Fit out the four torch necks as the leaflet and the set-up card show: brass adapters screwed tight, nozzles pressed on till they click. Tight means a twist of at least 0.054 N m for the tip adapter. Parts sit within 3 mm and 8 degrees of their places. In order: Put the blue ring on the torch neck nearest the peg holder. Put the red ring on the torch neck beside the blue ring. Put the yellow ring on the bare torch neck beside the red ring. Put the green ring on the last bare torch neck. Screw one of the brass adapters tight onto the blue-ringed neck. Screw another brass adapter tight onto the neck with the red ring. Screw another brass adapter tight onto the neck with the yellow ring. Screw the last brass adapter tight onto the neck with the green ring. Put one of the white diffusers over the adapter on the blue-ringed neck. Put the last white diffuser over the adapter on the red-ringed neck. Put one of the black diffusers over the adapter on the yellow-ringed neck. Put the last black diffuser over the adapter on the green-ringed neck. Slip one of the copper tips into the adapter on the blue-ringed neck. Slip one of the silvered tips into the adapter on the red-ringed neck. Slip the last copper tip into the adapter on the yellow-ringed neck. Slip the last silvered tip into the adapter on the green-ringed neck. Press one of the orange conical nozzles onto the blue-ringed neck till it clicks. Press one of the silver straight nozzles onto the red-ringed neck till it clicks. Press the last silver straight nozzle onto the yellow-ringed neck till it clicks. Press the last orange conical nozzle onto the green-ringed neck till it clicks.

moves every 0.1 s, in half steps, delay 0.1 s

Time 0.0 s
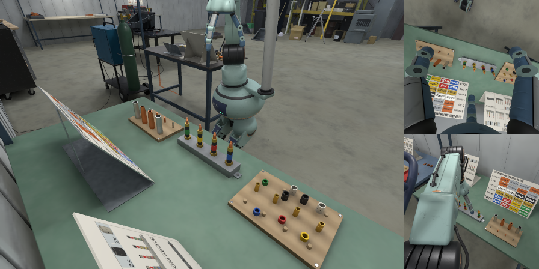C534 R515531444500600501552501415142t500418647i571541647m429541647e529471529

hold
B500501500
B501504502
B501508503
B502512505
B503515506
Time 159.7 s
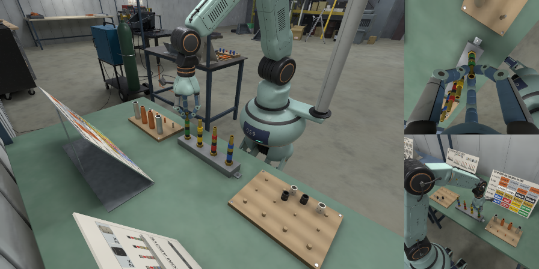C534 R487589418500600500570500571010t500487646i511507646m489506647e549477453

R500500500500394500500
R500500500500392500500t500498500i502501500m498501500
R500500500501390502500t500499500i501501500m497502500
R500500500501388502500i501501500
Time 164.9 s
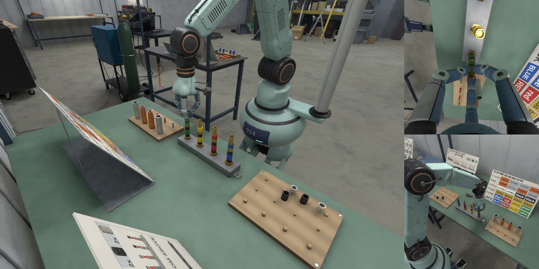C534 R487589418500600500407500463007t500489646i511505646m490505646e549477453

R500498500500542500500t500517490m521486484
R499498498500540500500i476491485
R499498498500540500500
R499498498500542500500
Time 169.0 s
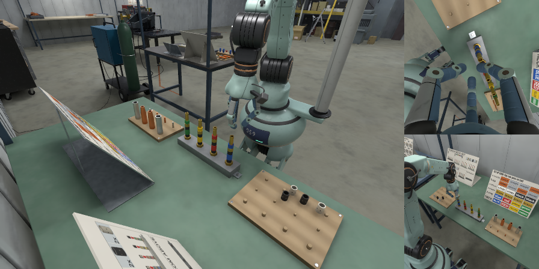C534 R531578384499600501401499512024t500480646i517510646m483510647e564473453

R587528432498490497500
R585532433499490498500
R583536434499490498500
R582542435499490498500
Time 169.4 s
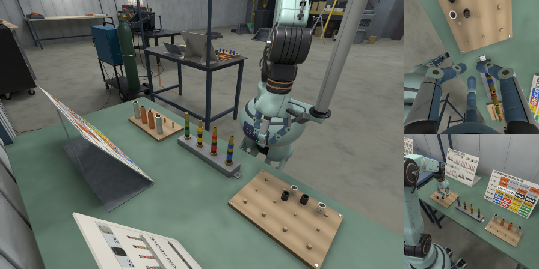C534 R549584369499600501400499505024t500480646i517510646m483510647e565476443

R578552438499490498500
R570562443499492498500
R557572455499492498500
R538572471499492498500
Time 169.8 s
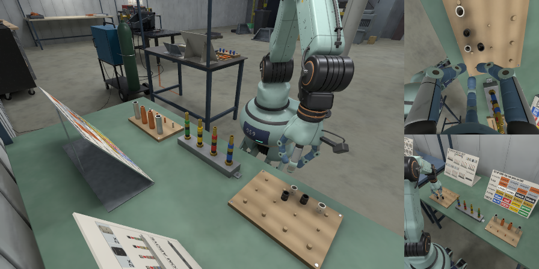C534 R565596356499600501400499498024t500480646i517510646m483510647e568482429

R519558485
R504540495497498500500
R500520500
R501508502
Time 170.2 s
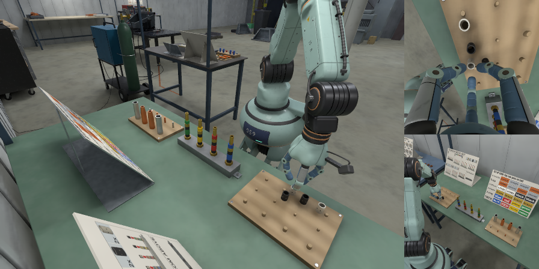C534 R569607354500600501400500494024t500480646i517510646m483510647e569488420

R500502500
hold
hold
hold
R501510502
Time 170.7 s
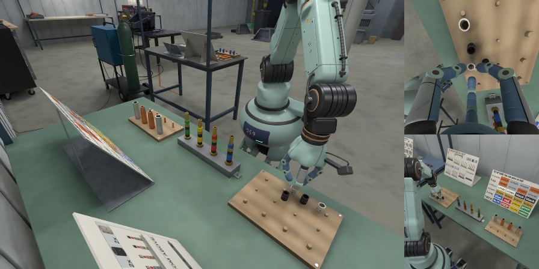C534 R569607354500600500400500494024t500480646i517510646m483510647e569488420

R501522502
R500526500
R500524500499498498500t500504500i496498500m504497500
R500516500
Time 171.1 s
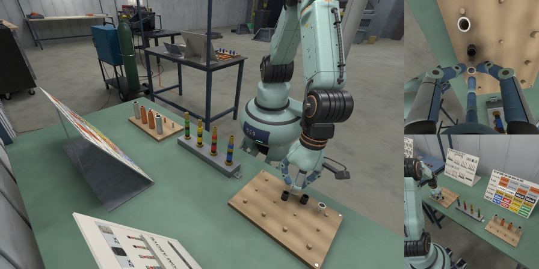C534 R569611354500600500400500494024t500480646i517510646m483510647e569490418

R500506500500500500500t500504500m504497500
Rt500504500i496498500m505497500
Rt500504500i498499500m505497500
Rt500502499i497498498m504498498
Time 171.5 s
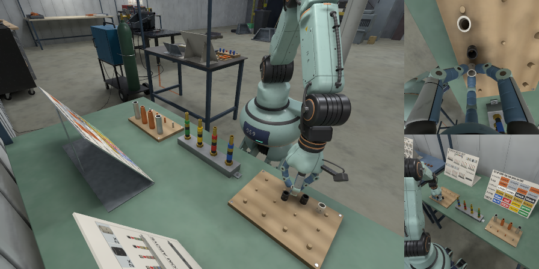C534 R569613354500600500400500494015t500484647i514508647m487508647e569491417

Rt500505497i492495495m509495494
R500498500t500509495i486493492m513492491
R500478500t500510495
R498460501500498500500m512493493
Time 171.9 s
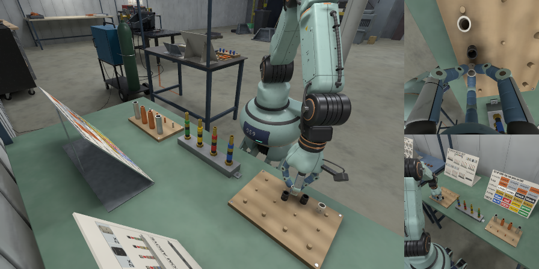C534 R569612354500600500400500494013t500485646i513507646m488507646e569490417

R492454506500484500500
R484456509500470500500i488493493
R478460513500462500500
R474462516500460500500
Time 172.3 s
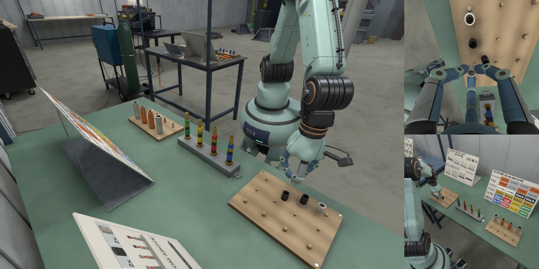C534 R567602355500600500402500479013t500485646i513507646m488506646e568486423

R471466518501462502500
R469468519501464502500
R468468520501462502500
R468470520500462500500
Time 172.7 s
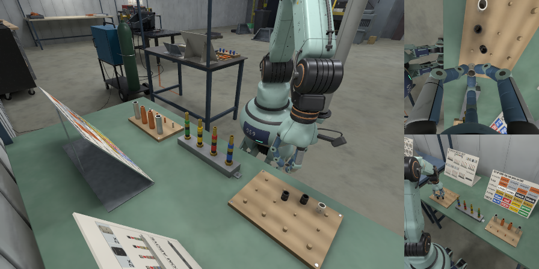C534 R561595359500600500413500451013t500485646i513507646m488506646e567482429

R466472521502462499500
R465472520503462500500
R465472520501462502500
R465474520500464500500
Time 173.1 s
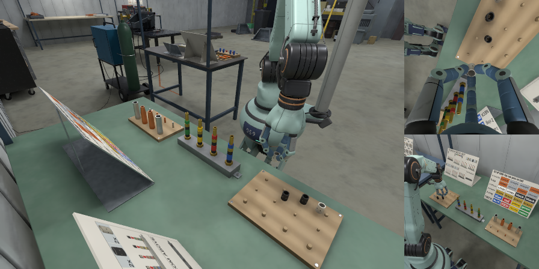C534 R553588364500600500431500428013t500485646i513507646m488506646e565479435

R466476521500462500500
R464474522501462502500
R464476522501464502500
R463476521501462502500
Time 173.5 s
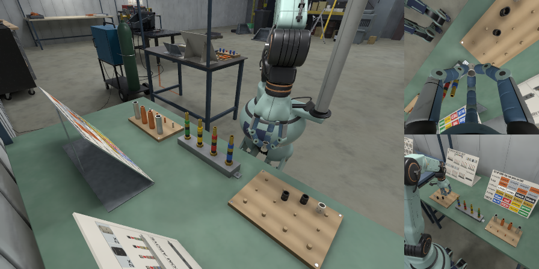C534 R545583369500600500454500411013t500485646i513507646m488506646e564477441

R464478522501462502500
R464478522500462500500
R462478522500462500500
R460480523501462502500
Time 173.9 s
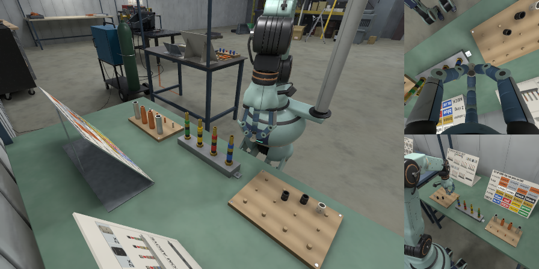C534 R537578374501600500482500402013t500485646i513507646m488506646e563475446

R462484522501462502500
R461486525501462502500
R461494525501462502500
R464502522500464500500
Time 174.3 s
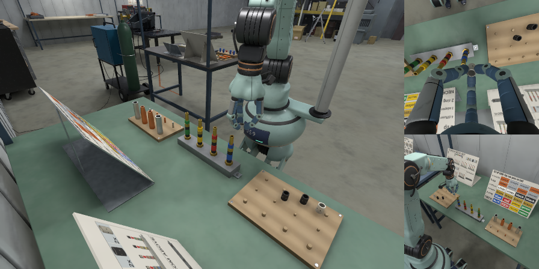C534 R529574379500600500511500401013t500485646i513507646m488506646e563474449

R476516514500474500500t500510495i489493494m512494493
R491524504501488502500
R498518501501496502500
hold
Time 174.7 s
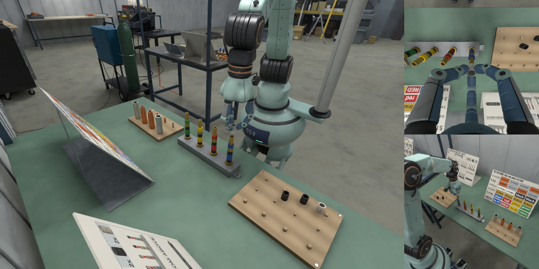C534 R524578381500600500527500404013t500485646i513507646m488507646e561475449

R500502500
hold
R500500500
hold
hold
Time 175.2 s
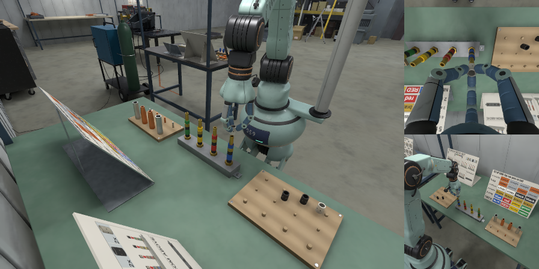C534 R524578381500600500527500404013t500485646i513507646m488507646e561475449

hold
R499504498
R499508498
R499510498
R500510500
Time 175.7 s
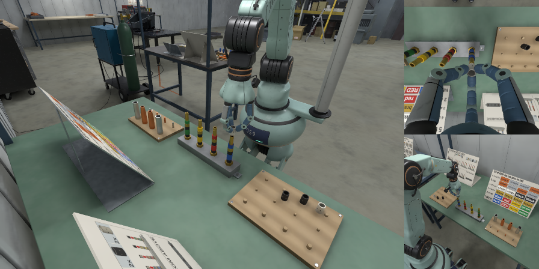C534 R524579381500600500526500404013t500485646i513507646m488507646e561475448

R500510500
R500510500
R500510500
R500510500
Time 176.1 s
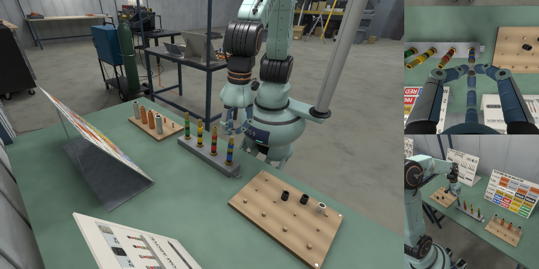C534 R524581381500600500526500404013t500485646i513507646m488507646e560475447

R500510500
R500510500
R500512500
R500512500m511493494
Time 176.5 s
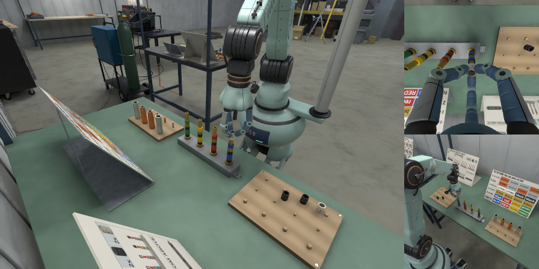C534 R524584381500600500526500404013t500485646i513507646m488507646e560476446

R500510500
R500508500
R500510500
R500510500
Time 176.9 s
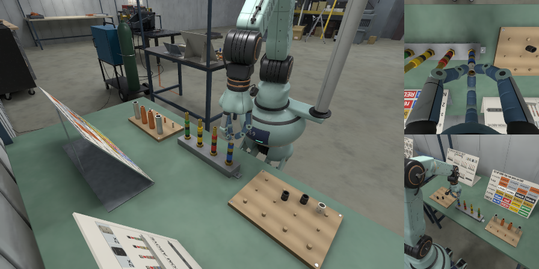C534 R524586381500600500526500404013t500485646i513507646m488507646e559476445

R500510500
R500510500
hold
R500502500
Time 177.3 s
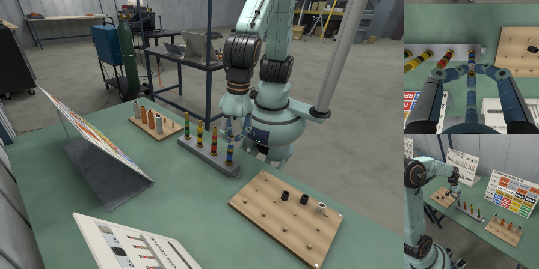C534 R524588381500600500526500404013t500485646i513507646m488507646e559477444

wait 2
Rt500505498i494497497m506496497
Rt500499500i499500500m501500500
Rt500498500i502501500m498501500
Rt500496500i504502500m497502500
Rt500496500m497502500
R500500500
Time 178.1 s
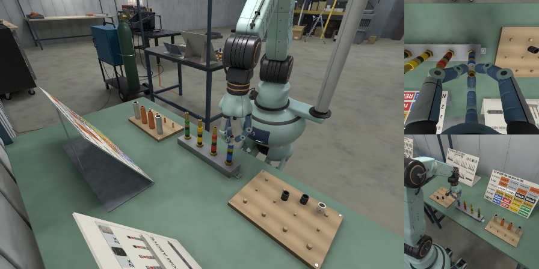C534 R524588381500600500526500404018t500482646i516508646m486508646e559477444

Ri502501500m497502500
Rm497502500
Rt500499501i501501501
hold
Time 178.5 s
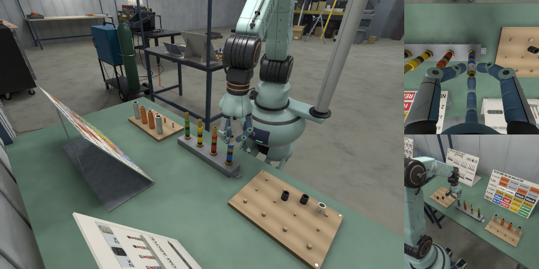C534 R524588381500600500526500404024t500480646i518510646m483510647e559477444

hold
R500480500t500499500
R502458499
R511450492500498500500
R525456483500496500500
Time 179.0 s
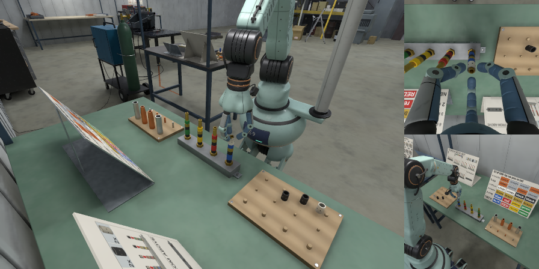C534 R524584381500600500526500404027t500479647i518510647m482511647e560476446

R548478464500494500500
R571496448500494500500
R581512441502492499500
R581520441499492498500
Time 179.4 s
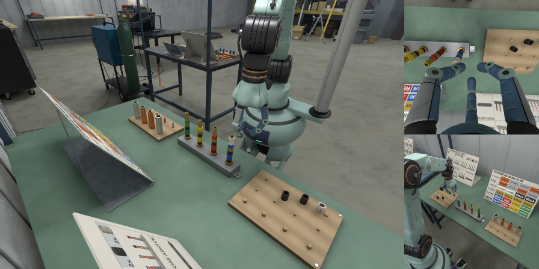C534 R534578374499600500530500405027t500478647i518510647m482511647e563476445

R581526441499492498500
R579528442499492498500
R578532443499492498500
R578534443499492498500
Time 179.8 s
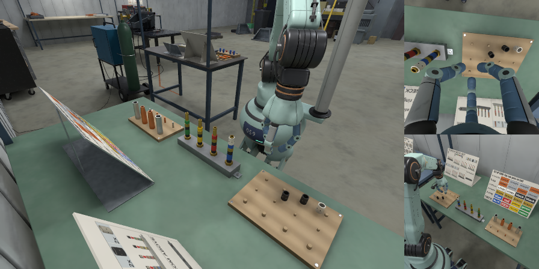C534 R552583361499600501536501407027t500478647i518510647m482511647e565479436

R576538444499492498500
R574542446499494498500
R575548447499494498500
R569550452499492498500
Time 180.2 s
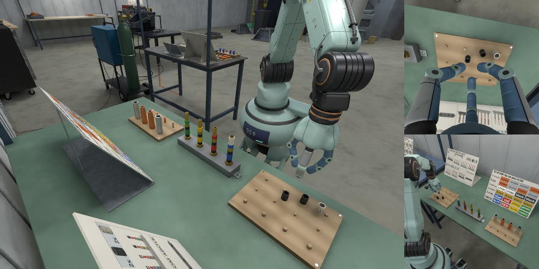C534 R569592348500600501541501409027t500478647i518510647m482511647e570486423

R555554459499492498500
R540552470497494500500
R523542484
R507530495
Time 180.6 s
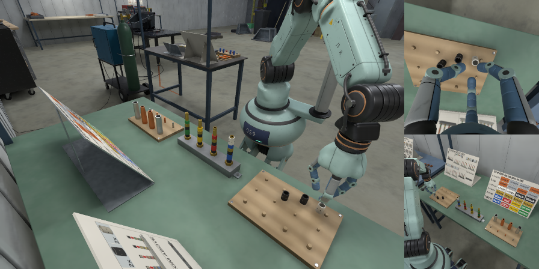C534 R581603339500600501546501411027t500478647i518510647m482511647e575494412

R500516500
hold
hold
hold
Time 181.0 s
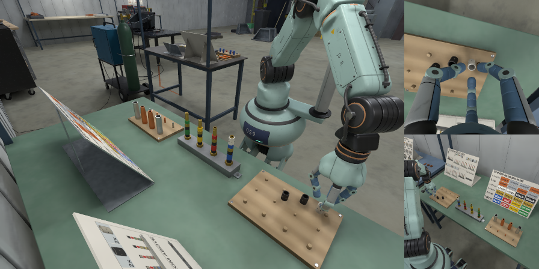C534 R582607339500600500546500411027t500478647i518510647m482511647e575496410

hold
R498512501
R498522501
R500526500
R500524500t500505500i495497500m504497500
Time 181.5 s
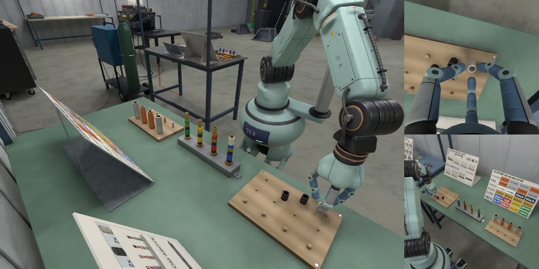C534 R582610339500600500546500411027t500478647i518510647m482511647e575497409

R500516500
R500506500t500505500i495497500m504497500
R500502500t500505500i495497500m505497500
Rt500505500i495497500m505498500
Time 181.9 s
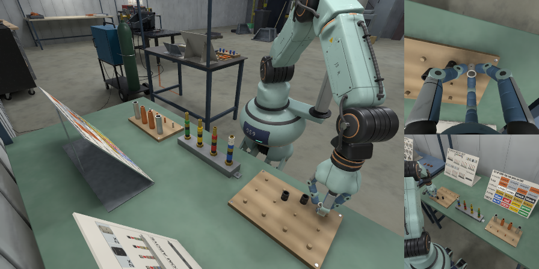C534 R582613339500600500546500411018t500483647i514508647m485508647e575498408

Rt500501499i497499499m502499499
Rt500505497i493496495m507496496
R500498500t500509495i488493492m512493493
R500480500t500511494i486492491m514492491
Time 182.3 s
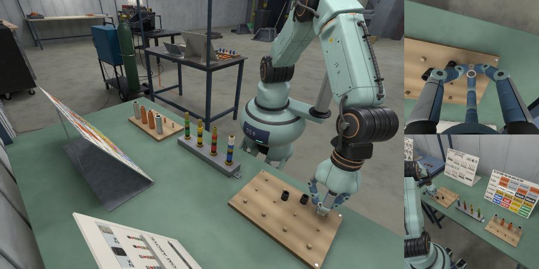C534 R582613339500600500546500411015t500484647i513507647m486508647e575498408

R497458502
R481442515500502500500m513493492
R462434529502504499500m512492493
R444438542502506499500
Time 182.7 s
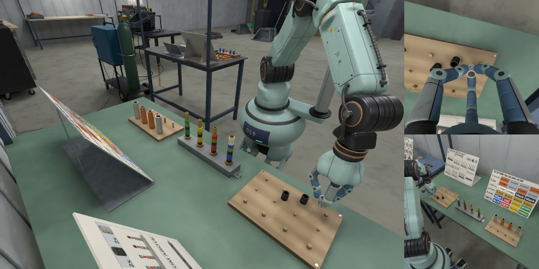C534 R581605340500600500545500411013t500485646i512506646m487507646e574494412

R433446551501506502500
R427450556501506502500
R425454557500506500500
R425456557500506500500
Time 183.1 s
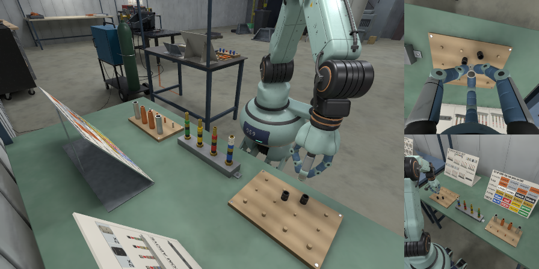C534 R567593351500600500541500409013t500485646i512506646m487507646e569485425

R422458559503506500500
R422462562503506500500
R422466559501506502500
R422466559501506502500
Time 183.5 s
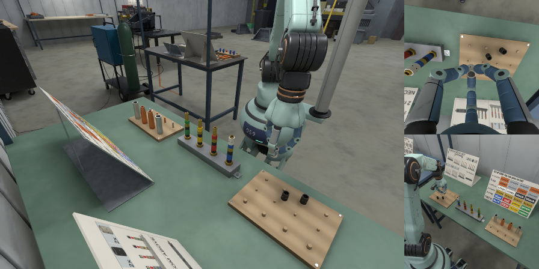C534 R550584364501600500537499407013t500485646i512506646m487507646e565478438

R420468561501506502500
R419472562501508502500
R419476562503508500500
R419480562503506500500
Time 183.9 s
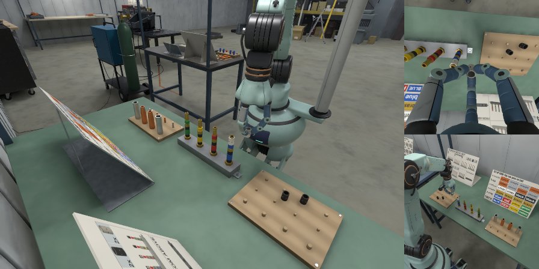C534 R532577377501600499532499405013t500485646i512506646m487507646e563474449

R420486561501506502500
R430502554501506502500
R447516539502504503500
R469524522
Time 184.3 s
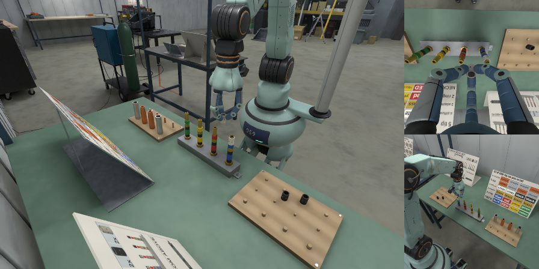C534 R516574391501600499528499404013t500485646i512506646m487507646e562473454

R489526508
R498518501
R500508500
Ri486494492m511492493
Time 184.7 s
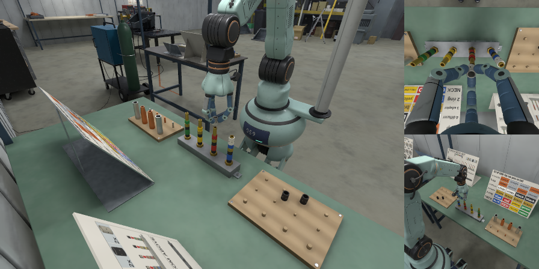C534 R512579394500600500527500404013t500485646i512506646m487507646e560474452

hold
hold
R502502499
R502506496
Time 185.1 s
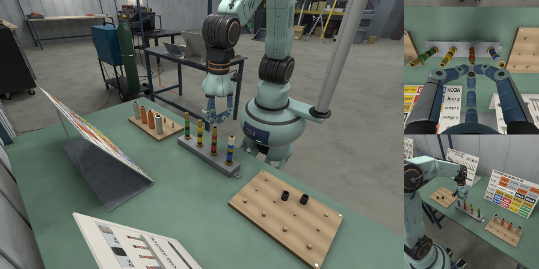C534 R512579394500600500527500404013t500485646i512507646m487507646e560474452

R502508496
R502510499
R501510502
R500510500
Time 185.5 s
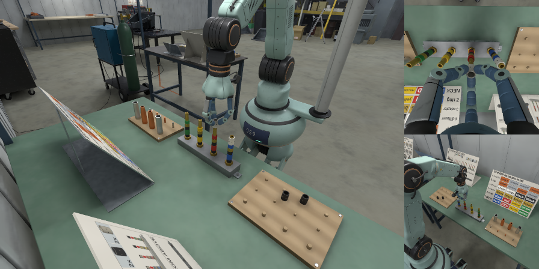C534 R512581393500600500527500404013t500485646i511507646m487507646e559474452

R500512500
R500512500
R500510500
R500510500
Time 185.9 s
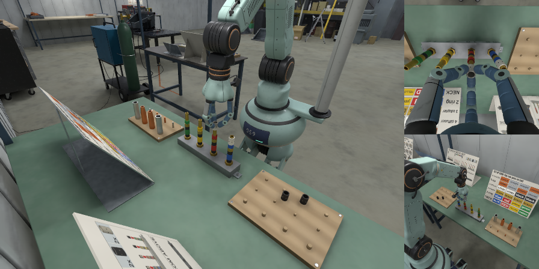C534 R512583393500600500527500404013t500485646i511507646m487507646e559475451

R500510500
R500510500
R500510500
R500512500
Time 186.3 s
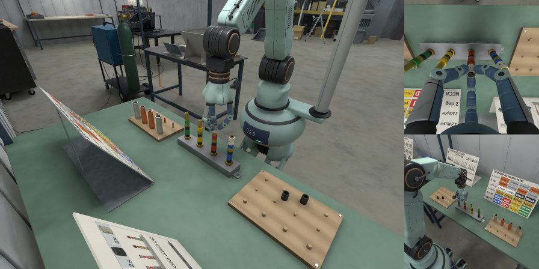C534 R512585393500600500527500404013t500485646i511507646m487507646e558475450

R500512500i487493493m513492493
R500510500
R500510500
R500512500
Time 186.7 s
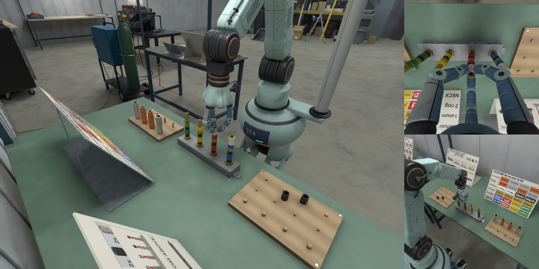C534 R512588393500600500527500404013t500485646i512507646m487507646e557476449

R500510500
R500500500
hold
hold
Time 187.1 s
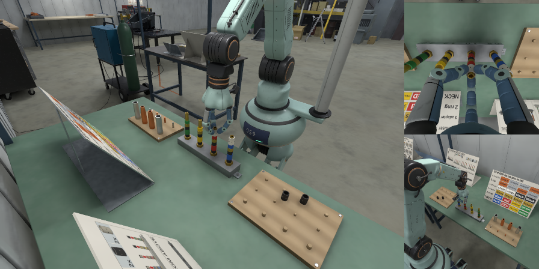C534 R512589393500600500527500404013t500485646i512507646m487507646e557476448

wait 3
Rt500509496i488493493m512493493
Rt500504498i494496497m506496497
Rt500499500i500501500m499500500
Rt500498500i502501500m498501500
R500500500t500496500i504503500m496502500
